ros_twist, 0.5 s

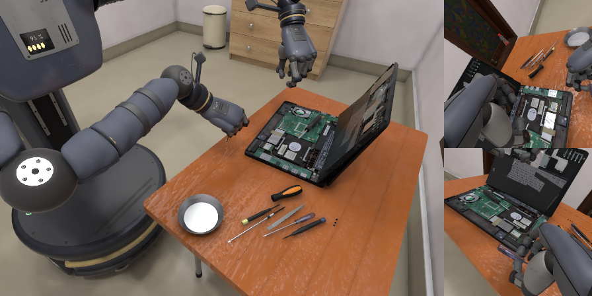R 459 213 575, -5 41 -91, 97 22 5, 1, tips 17 35 106, 19 56 108, 7 45 63, -10 42 56, -22 42 51. L 558 312 697, 0 0 -100, -67 74 0, 16, tips 17 -25 106, 17 -69 108, 6 -43 74, -10 -40 66, -21 -39 59. Camera 690 -290 1003, -34 65 -68, 87 49 3

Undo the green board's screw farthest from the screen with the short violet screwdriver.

right_twist: {linear: {x: 0.002, y: -0.042, z: 0.039}, angular: {x: 0.91, y: 0.14, z: -0.14}}
right_gripper: {position: 0.000}
right_thumb: {thumb_x: 0.000, thumb_y: 0.000, thumb_z: 0.000}
right_index: {index_x: 0.000, index_y: 0.000, index_z: 0.000}
right_middle: {middle_x: 0.000, middle_y: 0.000, middle_z: 0.000}
right_ring: {ring_x: 0.000, ring_y: 0.000, ring_z: 0.000}
right_little: {little_x: 0.000, little_y: 0.000, little_z: 0.000}
left_twist: {linear: {x: -0.070, y: -0.115, z: 0.023}, angular: {x: 0.00, y: 0.00, z: 0.22}}
left_gripper: {position: 0.016}
left_thumb: {thumb_x: 0.000, thumb_y: 0.000, thumb_z: 0.000}
left_index: {index_x: 0.000, index_y: 0.000, index_z: 0.000}
left_middle: {middle_x: 0.000, middle_y: 0.000, middle_z: 0.000}
left_ring: {ring_x: 0.000, ring_y: 0.000, ring_z: 0.000}
left_little: {little_x: 0.000, little_y: 0.000, little_z: 0.000}
